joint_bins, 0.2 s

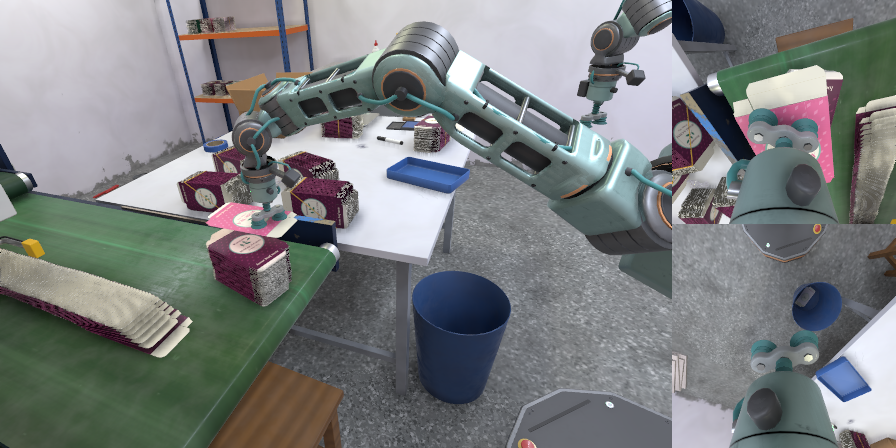R joints 148 20 61 115 62 -46 2, 425 -116 1033, 0 0 -100, 0 100 0, 40. L joints 143 40 -15 64 41 -59 -60, 485 681 951, 1 0 -100, -27 96 0, 0. Torso joints 558. Camera -214 775 1343, 82 -28 -51, -36 -93 -8

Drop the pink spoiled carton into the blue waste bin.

128 128 128 128 128 128 128 255 131 128 129 133 129 131 129 0 128
